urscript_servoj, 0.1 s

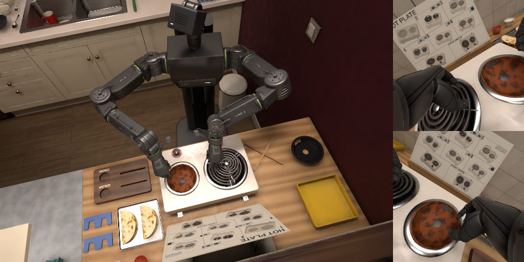R joints 97 49 -98 100 79 -53 50, 579 -149 1006, -11 23 -97, 98 18 -6, 16, tips 13 19 105, 13 59 106, 5 37 62, -8 34 55, -18 33 50. L joints 113 26 -116 107 68 -60 106, 545 28 1007, -1 -25 -97, -98 -19 6, 17, tips 12 -19 104, 13 -60 105, 6 -37 62, -9 -34 55, -18 -33 50. Torso joints 714. Base. Camera 968 10 2030, -50 -3 -87, 5 100 -6
servoj([1.6895, 0.8560, -1.7044, 1.7370, 1.3866, -0.9320, 0.8702]) # right
rq_move(205) # right
set_thumb([0.013, 0.019, 0.105]) # right
set_index([0.013, 0.059, 0.106]) # right
set_middle([0.005, 0.037, 0.062]) # right
set_ring([-0.008, 0.034, 0.055]) # right
set_little([-0.018, 0.033, 0.050]) # right
servoj([1.9675, 0.4597, -2.0196, 1.8641, 1.1869, -1.0396, 1.8467]) # left
rq_move(201) # left
set_thumb([0.012, -0.019, 0.104]) # left
set_index([0.013, -0.060, 0.105]) # left
set_middle([0.006, -0.037, 0.062]) # left
set_ring([-0.009, -0.034, 0.055]) # left
set_little([-0.018, -0.033, 0.050]) # left
set_torso([0.714])
set_base([0.000, 0.000, 0.0000])

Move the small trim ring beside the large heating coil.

servoj([1.6787, 0.9239, -1.7105, 1.6746, 1.4661, -0.9312, 0.6846]) # right
rq_move(239) # right
set_thumb([0.013, 0.030, 0.103]) # right
set_index([0.014, 0.049, 0.104]) # right
set_middle([0.005, 0.037, 0.061]) # right
set_ring([-0.008, 0.034, 0.054]) # right
set_little([-0.017, 0.033, 0.050]) # right
servoj([1.9315, 0.3350, -1.9987, 1.7539, 1.2326, -1.0571, 1.8126]) # left
rq_move(214) # left
set_thumb([0.012, -0.020, 0.104]) # left
set_index([0.013, -0.058, 0.105]) # left
set_middle([0.005, -0.037, 0.062]) # left
set_base([0.000, 0.000, -0.0003])
